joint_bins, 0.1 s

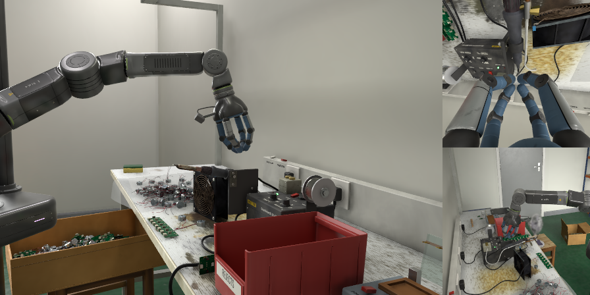R joints 113 -58 118 49 -134 -74 116, 551 456 223, 30 10 -95, -1 99 10, 10, tips 0 -13 146, 14 0 147, 0 13 146, -13 -1 147. Camera 921 -576 349, -38 92 -12, 92 39 1

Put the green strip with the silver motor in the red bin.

131 132 138 128 118 130 131 19 128 128 128 128 128 128 128 128 128 128 128 128
